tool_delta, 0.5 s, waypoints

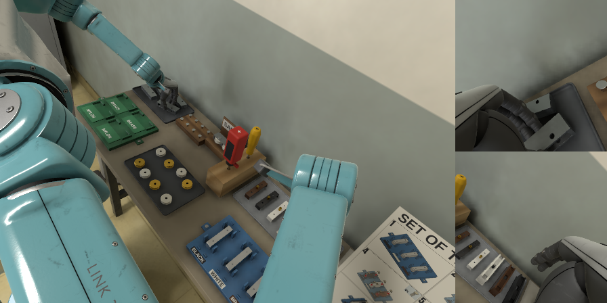R 230 443 288, 0 100 0, 74 0 67, 96, tips 15 -12 123, 21 106 124, 4 106 125. L -115 680 888, 0 100 0, -45 0 -89, 23, tips 15 -26 125, 24 -63 126, 6 -64 125. Base. Camera 706, 12 71 70, 99 -17 0

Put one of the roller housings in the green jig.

R500500500 L481513462500500508484t502478494i498512496m500509496 B500500500
